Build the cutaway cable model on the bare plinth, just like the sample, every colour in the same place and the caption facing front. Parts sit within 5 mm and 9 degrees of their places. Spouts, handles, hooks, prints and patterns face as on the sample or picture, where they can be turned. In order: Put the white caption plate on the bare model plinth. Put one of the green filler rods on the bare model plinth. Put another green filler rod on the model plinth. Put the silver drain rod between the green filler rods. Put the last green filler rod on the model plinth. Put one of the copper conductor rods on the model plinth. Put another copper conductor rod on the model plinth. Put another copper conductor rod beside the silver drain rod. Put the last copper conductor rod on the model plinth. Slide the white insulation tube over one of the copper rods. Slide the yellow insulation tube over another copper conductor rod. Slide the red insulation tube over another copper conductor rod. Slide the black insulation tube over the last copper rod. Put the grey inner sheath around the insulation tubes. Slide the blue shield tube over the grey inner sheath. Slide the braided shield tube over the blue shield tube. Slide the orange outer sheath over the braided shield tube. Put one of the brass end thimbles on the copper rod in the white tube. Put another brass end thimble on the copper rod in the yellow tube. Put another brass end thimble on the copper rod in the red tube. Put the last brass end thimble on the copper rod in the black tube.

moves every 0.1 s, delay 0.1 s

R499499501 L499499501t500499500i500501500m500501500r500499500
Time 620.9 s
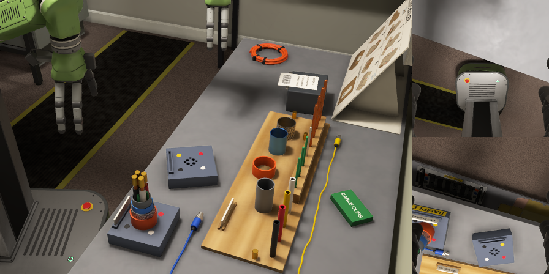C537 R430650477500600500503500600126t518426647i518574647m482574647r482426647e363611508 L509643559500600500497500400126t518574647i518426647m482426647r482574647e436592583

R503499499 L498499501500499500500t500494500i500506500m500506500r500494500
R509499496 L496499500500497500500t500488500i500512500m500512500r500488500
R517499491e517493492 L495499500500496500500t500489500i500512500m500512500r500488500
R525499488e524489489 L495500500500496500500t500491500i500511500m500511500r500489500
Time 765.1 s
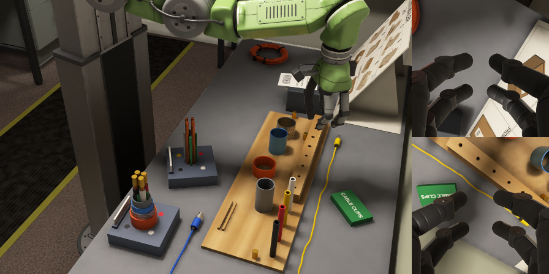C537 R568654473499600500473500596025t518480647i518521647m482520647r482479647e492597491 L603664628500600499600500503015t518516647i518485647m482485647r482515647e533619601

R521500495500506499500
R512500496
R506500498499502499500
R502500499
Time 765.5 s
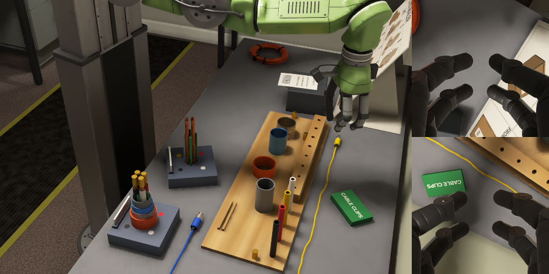C537 R577654472499600500480500598025t518480647i518521647m482520647r482479647e501591489 L603664628500600499600500503015t518516647i518485647m482485647r482515647e532619601

R499500500500500499500
hold
hold
B500499500
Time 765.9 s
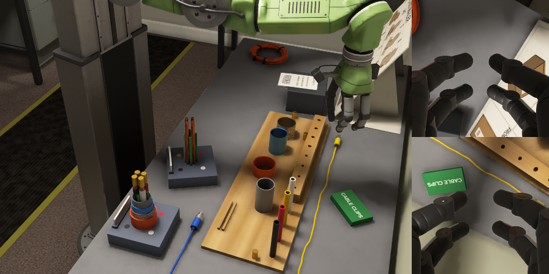C537 R578654472500600500481500598025t518480647i518521647m482520647r482479647e502591489 L603664628500600499600500503015t518516647i518485647m482485647r482515647e532619601

B498491500
B494477500
B490461500
B488450500
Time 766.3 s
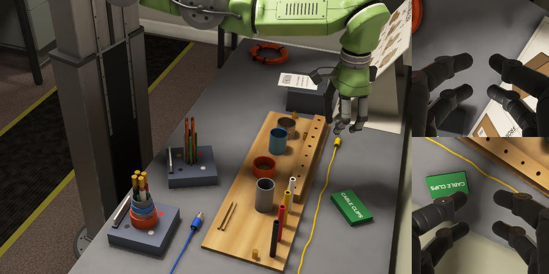C537 R575654469500600499481500598025t518480647i518521647m482520647r482479647e499591486 L600666625499600499600501503015t518516647i518485647m482485647r482515647e529619598

B487446500
B488448500
B490456500
B493470500
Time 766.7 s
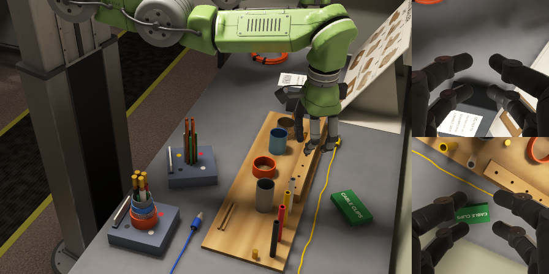C537 R557654452501600501481500598025t518480647i518521647m482520647r482479647e482591471 L583663608500600500600500503015t518516647i518485647m482485647r482515647e513620583

B497487501
hold
hold
hold
